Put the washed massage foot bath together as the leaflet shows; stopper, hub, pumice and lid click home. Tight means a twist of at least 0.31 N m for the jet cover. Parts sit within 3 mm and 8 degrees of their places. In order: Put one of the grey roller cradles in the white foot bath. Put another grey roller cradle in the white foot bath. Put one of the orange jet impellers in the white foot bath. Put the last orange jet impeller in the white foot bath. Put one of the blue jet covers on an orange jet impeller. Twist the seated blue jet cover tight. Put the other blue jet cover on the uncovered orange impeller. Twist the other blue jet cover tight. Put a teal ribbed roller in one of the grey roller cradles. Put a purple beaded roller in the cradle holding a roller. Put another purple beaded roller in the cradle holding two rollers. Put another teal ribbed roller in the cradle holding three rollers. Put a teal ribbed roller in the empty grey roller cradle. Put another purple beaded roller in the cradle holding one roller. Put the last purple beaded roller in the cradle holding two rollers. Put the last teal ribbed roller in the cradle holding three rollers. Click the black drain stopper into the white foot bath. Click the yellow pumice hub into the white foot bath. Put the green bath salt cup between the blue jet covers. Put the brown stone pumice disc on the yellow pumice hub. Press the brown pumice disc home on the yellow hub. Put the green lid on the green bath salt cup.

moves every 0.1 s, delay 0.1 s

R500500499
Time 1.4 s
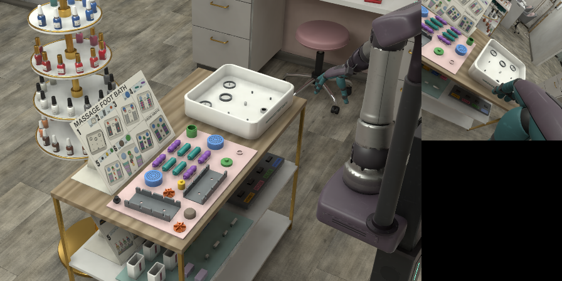C537 R611801712500600500419500559096t515488623i521606624m504606625r487607622l472604602e625700627

B502498501
B508491502
B517482504
B525474506
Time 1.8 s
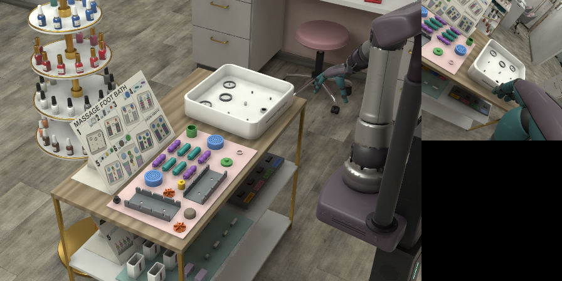C537 R610801713500600500419500558096t515488623i521606624m504606625r487607622l472604602e625700629

R500501504 B532467509
B538461510
B542456511
B544454512
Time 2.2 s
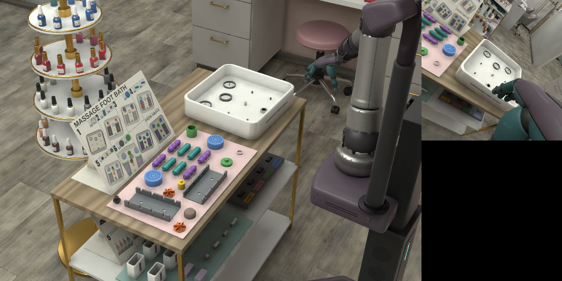C537 R604801734500600500417500556096t515488623i521606624m504606625r487607622l472604602e622700647

B545453512
B545453512
B543455511
B539460510
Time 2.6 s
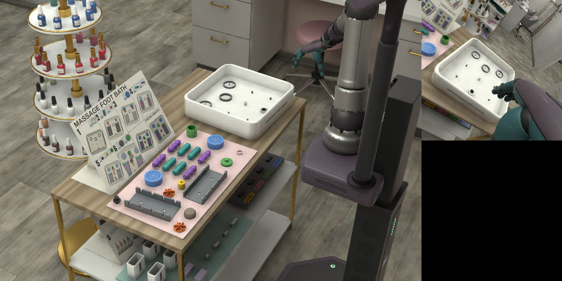C537 R595801762500600500415500553096t515488623i521606624m504606625r487607622l472604602e616700675

B533466509
B526472507
B519479505
B511488503
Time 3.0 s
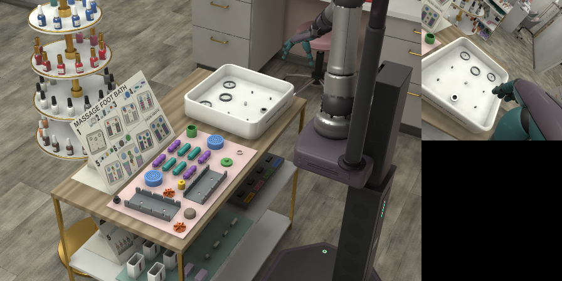C537 R588802780500600500414500551096t515488623i521606624m504606625r487607622l472604602e611700695

hold
hold
hold
hold
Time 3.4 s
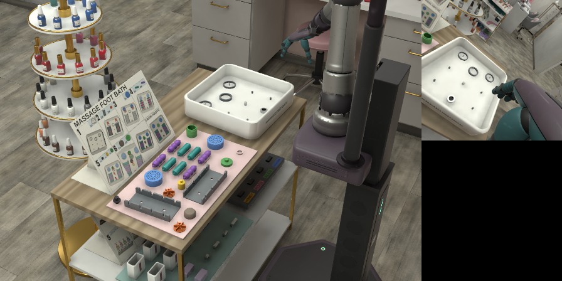C537 R588801782500600500414500551096t515488623i521606624m504606625r487607622l472604602e610699699

hold
hold
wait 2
Ri499500500m500496500
Ri497500500m500476497r500484501l500495502
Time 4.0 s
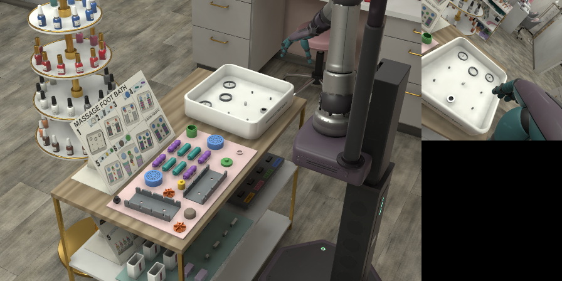C537 R587801782500600500414500551096t515488623i521606624m504606625r487607622l472604602e610700699

Ri496500500m501450480r500456492l502471507
Ri495500500m502446456r502439465l506443491
Rm502468458r503455448l507443463
Rm501489476l504470455
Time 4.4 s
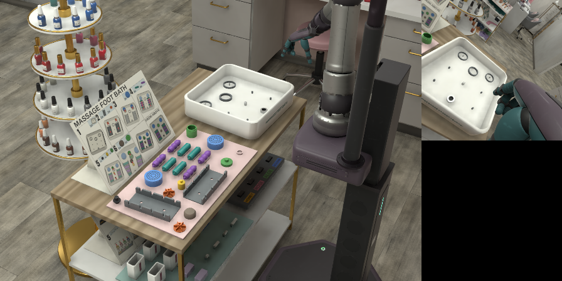C537 R587801782500600500414500551077t515488623i517605624m505554603r488558610l474570608e610700699

Rm500498493l500494469
Rm500499495l500500491
Rr500500496l501500496
hold
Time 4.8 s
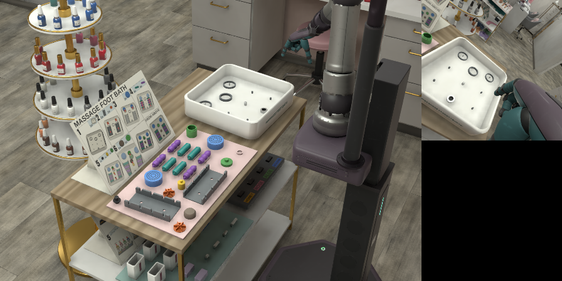C537 R587801782500600500414500551072t515488623i515605624m506544577r490540570l478539562e610700699

Rr500500498
Rr500500499
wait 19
R490500492t500501500i500499500
R478500483
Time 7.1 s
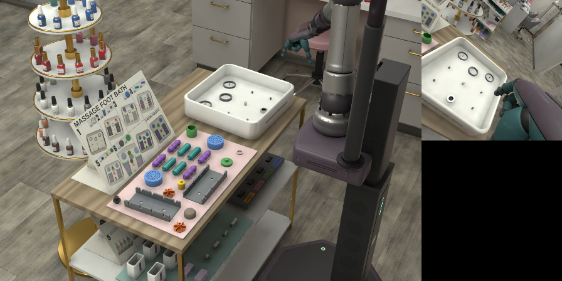C537 R587801782500600500414500551071t515488623i515605624m506543575r490540566l479539560e610700699

R462499471
R452499463
R446499458
R445500455
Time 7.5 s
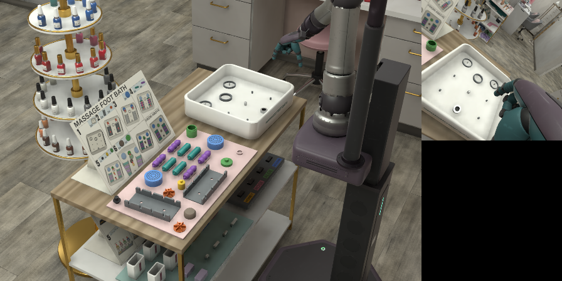C537 R575801774500600500414500551070t515489623i515604624m506543575r490540566l479539560e608698694

R445500454
R446500452
R447499451
R448499450
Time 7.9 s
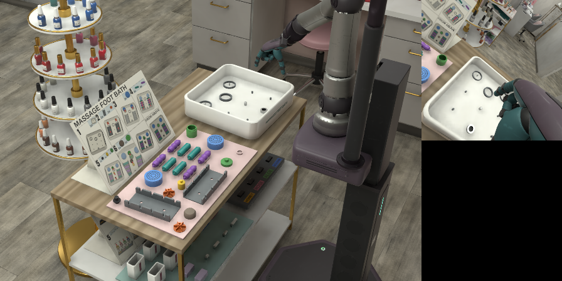C537 R557801760500600500414500551070t515489623i515604624m506543575r490540566l479539560e607697684

R449499449
R451500447500499501500
R453500445
R455500443
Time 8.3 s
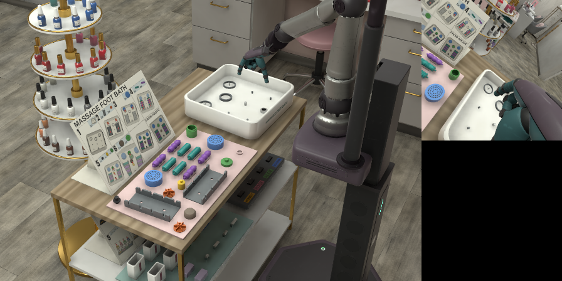C537 R540802744500600500414500550070t515489623i515604624m506543575r490540566l479539560e608697678

R457500442
R459500440
R461500440
R464500439
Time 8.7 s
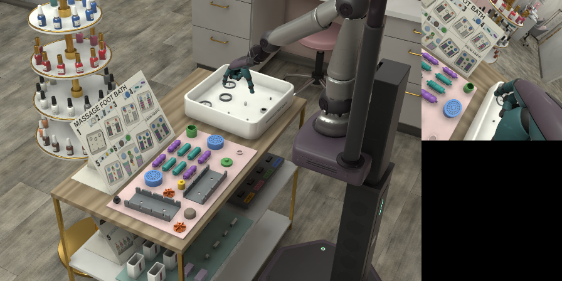C537 R526802726500600500413500550070t515489623i515604624m506543575r490540566l479539560e609697675

R466501438
R468502436
R470502435
R471502434500500501500
